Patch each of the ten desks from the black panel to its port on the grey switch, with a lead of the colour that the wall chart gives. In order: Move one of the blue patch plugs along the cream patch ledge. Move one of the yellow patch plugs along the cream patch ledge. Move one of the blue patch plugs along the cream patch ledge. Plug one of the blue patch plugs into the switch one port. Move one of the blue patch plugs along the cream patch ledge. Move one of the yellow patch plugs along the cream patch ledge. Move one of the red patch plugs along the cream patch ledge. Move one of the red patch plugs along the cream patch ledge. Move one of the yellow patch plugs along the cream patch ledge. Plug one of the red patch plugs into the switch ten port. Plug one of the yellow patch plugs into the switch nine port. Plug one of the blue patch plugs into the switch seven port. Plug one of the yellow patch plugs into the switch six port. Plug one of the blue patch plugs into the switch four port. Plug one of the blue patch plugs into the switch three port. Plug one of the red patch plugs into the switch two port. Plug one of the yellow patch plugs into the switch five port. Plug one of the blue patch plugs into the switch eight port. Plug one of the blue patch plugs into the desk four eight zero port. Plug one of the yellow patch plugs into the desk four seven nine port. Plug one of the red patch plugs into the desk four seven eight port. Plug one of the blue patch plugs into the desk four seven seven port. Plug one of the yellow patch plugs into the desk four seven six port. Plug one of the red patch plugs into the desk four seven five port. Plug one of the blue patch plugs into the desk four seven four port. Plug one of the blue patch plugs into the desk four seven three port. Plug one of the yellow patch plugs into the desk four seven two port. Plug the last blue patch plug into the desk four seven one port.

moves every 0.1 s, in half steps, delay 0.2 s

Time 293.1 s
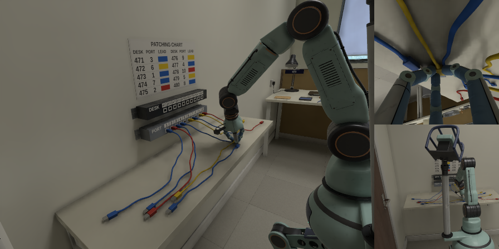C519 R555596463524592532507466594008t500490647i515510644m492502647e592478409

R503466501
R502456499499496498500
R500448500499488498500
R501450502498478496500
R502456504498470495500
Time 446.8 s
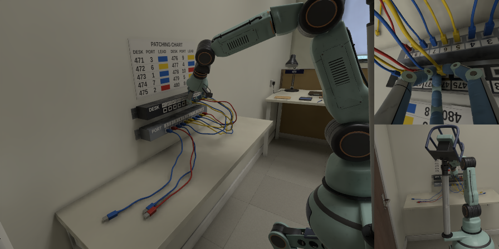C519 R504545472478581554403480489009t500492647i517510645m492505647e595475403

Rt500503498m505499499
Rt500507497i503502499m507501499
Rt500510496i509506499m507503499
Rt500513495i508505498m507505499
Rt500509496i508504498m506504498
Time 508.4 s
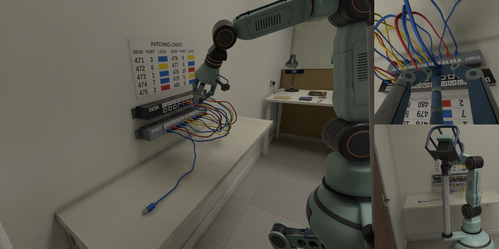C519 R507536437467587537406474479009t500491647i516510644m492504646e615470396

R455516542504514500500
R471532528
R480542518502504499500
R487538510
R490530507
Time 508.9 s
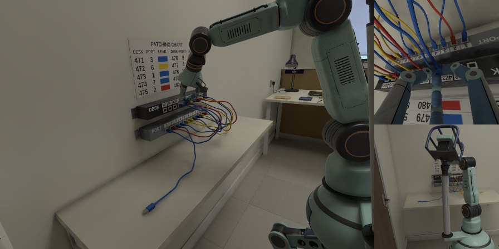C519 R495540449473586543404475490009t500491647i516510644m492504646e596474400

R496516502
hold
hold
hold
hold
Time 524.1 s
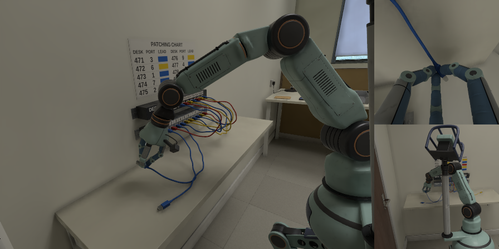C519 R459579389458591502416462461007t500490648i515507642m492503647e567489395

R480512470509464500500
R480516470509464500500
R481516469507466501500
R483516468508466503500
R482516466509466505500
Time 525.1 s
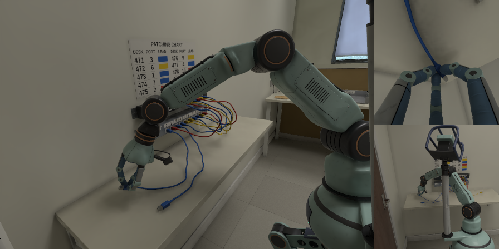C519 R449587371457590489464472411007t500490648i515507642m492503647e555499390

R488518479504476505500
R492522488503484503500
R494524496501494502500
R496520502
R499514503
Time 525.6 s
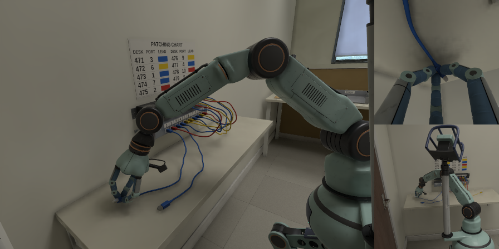C519 R446592366457589484483475405007t500490648i515507642m492503647e552502388

R499508503
hold
R500502500t500503498m502501498
Rt500504496m504502497
Rt500504496i503502499m505503497
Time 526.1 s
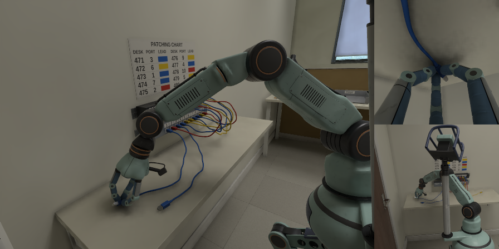C519 R445595366457589484482474405007t500491648i515508642m492503648e551504388

Rt500505496i508504498m508503496
Rt500505498i509503498m509503497
Rt500502501i509502497m506500498
Rt500498503i508503497m500497501
Rt500497502i508505502m498496501
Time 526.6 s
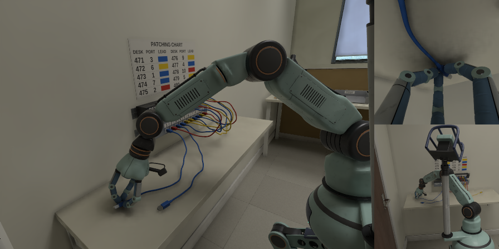C519 R445595366457589484482474405010t500495644i523512641m496508645e551504388

Ri500502504m498497501
Ri495499503m499498500
Ri495498503
Ri498500503
Ri501501503
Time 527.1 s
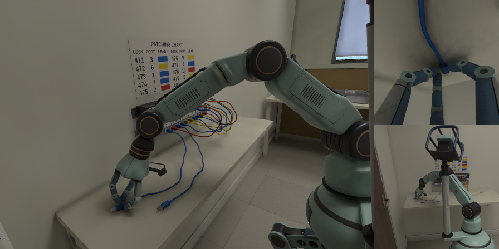C519 R445595366457589484482474405015t500492647i526514643m493505647e551504388

hold
Ri500500501
hold
hold
R502496499
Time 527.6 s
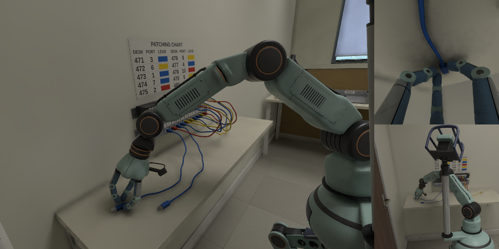C519 R445595366457589484482474405015t500492647i526515646m493505647e551504388

R502490499
R500482500497500497500
R498478501492500493500
R497476503487500486500
R495476504483500481500
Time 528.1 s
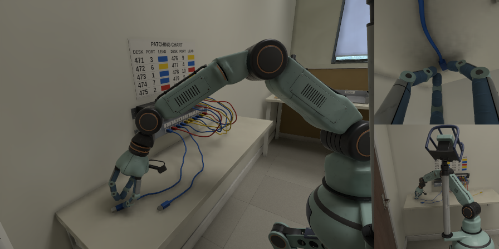C519 R446592366458589483482473405015t500492647i526515646m493505647e552503389

R497482503484498483500
R496488502487498491500
R498494501494500496500
hold
R500500500
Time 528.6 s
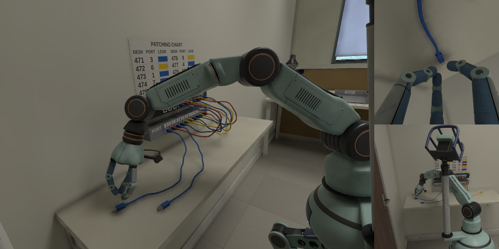C519 R445587366469591471479464409015t500492647i526515646m493505647e548507391

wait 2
R500506500499506498500
R501514497499512498500
R500522496500518500500
R500526496500520500500
R500528496502516499500
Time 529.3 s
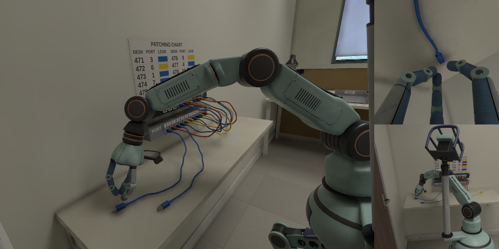C519 R445589366469591472474464411015t500492647i526515646m493505647e548508391

R501528497
R502520499500502500500
R500512500
R500506500
hold
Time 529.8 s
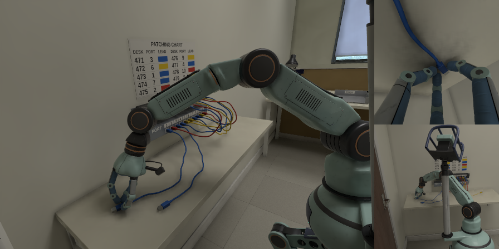C519 R445595365466591476464464414015t500492647i526515646m493505647e548508390

hold
Ri491495500
Ri488493499
Ri484491493
Ri483490491
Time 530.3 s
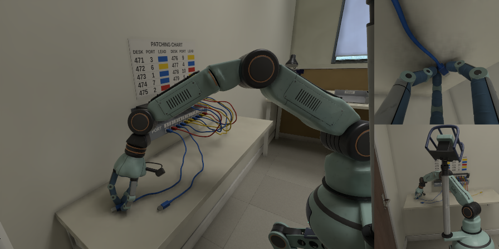C519 R445596365466591476464464414011t500492647i520512647m493505647e547509390

Ri483490491m502499499
R500502500t500502500i485489491m503500499
Rt500504499i485488490m505501498
Rt500506498i486488490m507503498
Rt500508496m509504497
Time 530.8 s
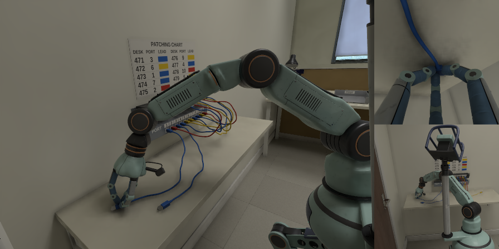C519 R445596365466591476464464414009t500490648i515510644m491503647e547508390

hold
hold
R500498500
R500492500t500502499m502501500
R500478500t500503498m503501499
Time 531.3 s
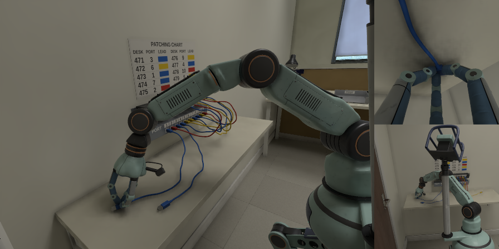C519 R445596365466591476464464414008t500491647i515510644m492504647e547509390

R502466499t500505497m504501499
R510454507500502500500t500508495m506503498
R523448516501508502500t500511494m507505498
R546450530503514501500t500513493m508506498
R567456542503520503500
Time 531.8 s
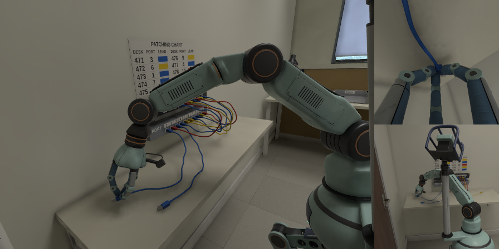C519 R447587366465591477463464414009t500490647i515509644m492503647e550505390

R577458549505522502500
R580458550505522502500
R578460550505524502500
R578462550507524501500
R580462550507522501500
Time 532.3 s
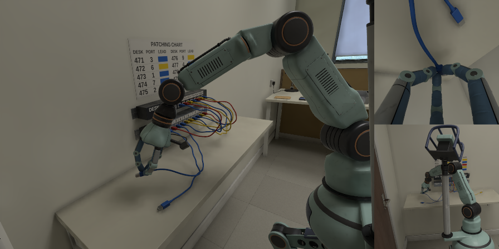C519 R465575379459590487448465422008t500492646i516510644m493505647e569487394

R578460550506522499500
R578460550506524499500
R580460550506524499500
R580460550506524499500
R578460550506524499500
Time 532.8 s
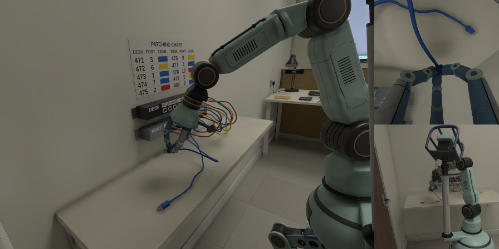C519 R487565393456590501433468433008t500492646i516510644m493505647e592475397

R575460549506524499500
R573458550508524499500
R569454555508526499500
R557450558506524499500
R544444563506524499500
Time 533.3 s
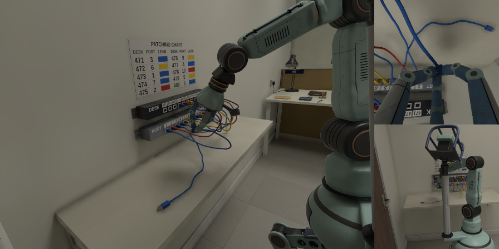C519 R509552409457589518419471449008t500492646i516510644m493505647e619470397

R528444566507526497500
R503450569507526497500
R478458572508524499500
R453468572508524499500
R438476572507526497500
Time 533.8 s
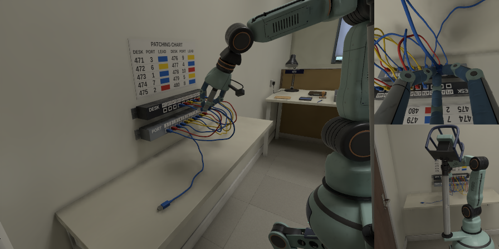C519 R514539427463587532409474467008t500492646i516510644m493505647e622470395

R435484569507524497500
R437492564506522499500
R451504551507516501500
R461518540504510500500
R471532524503506501500
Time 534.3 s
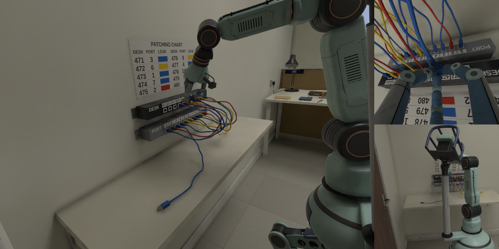C519 R499535445473586543404477486008t500492646i516510644m493505647e600473399

R481542515
R489538509
R494528505
R496514502
R498504501
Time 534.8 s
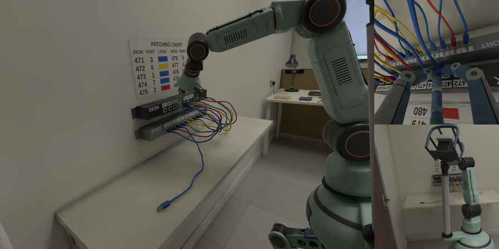C519 R494544449474586544403477488008t500492646i516510644m493505647e593475401

hold
hold
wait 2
R499500503502502504500
R495502504503506507500
R495502504504508509500
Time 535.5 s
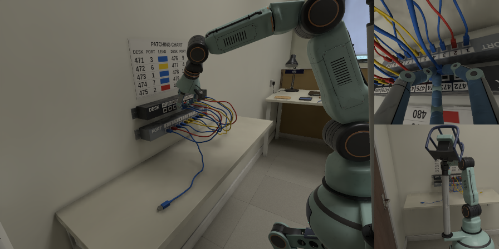C519 R493545450473585545404476488008t500492646i516510644m493505647e593476401

R495502504504508509500
R497502503503506507500
hold
hold
hold
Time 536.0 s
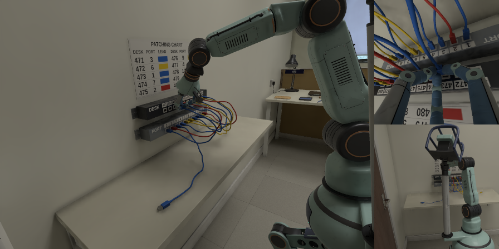C519 R492546451470582549405470493008t500492646i516510644m493505647e593475401

hold
R500498504
R497498508
R494500507
R492500506
R494500505
R494500505
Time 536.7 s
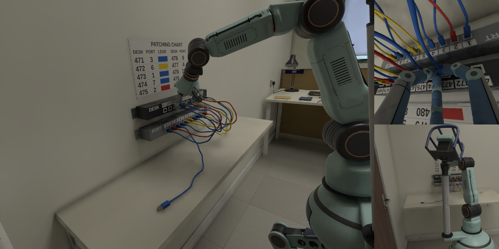C519 R491545452470582549405470493008t500492646i516510644m493505647e593476401

R491500504
R491502504
R491502504
R491502504
R491500504
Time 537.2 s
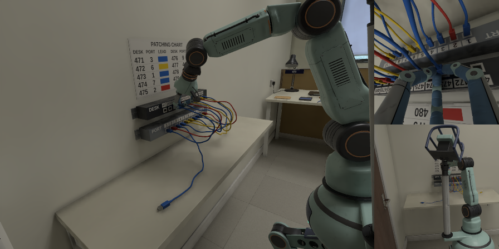C519 R490545453471582549405470493008t500491646i517510644m493505647e591476402

Rt500501500m500499500
R498502501t500502500
R502502499t500505500m499500500
R504502498t500509498m500502500
Rt500511496m501502500
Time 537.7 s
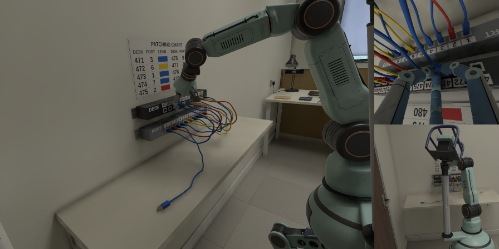C519 R489545453470582549405470493009t500488648i516507643m492503647e591477402

Rt500513494m502502500
hold
hold
hold
Rt500501498i501500499m501498499
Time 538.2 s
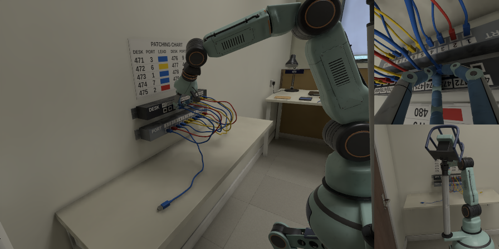C519 R490545453470582549405470493008t500492648i516510644m492505647e591476402

Rt500501496i509505499m502497499
Rt500501495i508504498m502496498
Rt500502495i508505498m502497498
Rt500502499i501501501m501499499
Rt500502502i497498503m500501501
Ri494496503
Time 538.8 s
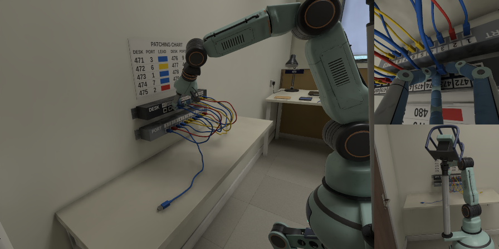C519 R490545453470582549405470493013t500491644i524514642m494503646e591476402

Rt500501501i496497502
Ri498498502
hold
Ri498499501
Ri497499501
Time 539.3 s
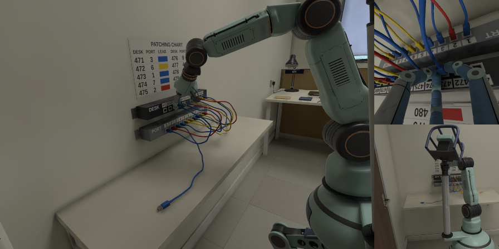C519 R490545453470582549405470493011t500491647i521512647m493504647e591476402

R500500500i497499500
R507498497498502501500t500501500i496499499
R514496496496502502500t500502500i496498498
R520498491490504507500t500503500i497497497
R523506487483506512500t500504499i498496496
R518510492478506514500t500501499i501497497
R512514497475504513500t500499499i503500500m500499499
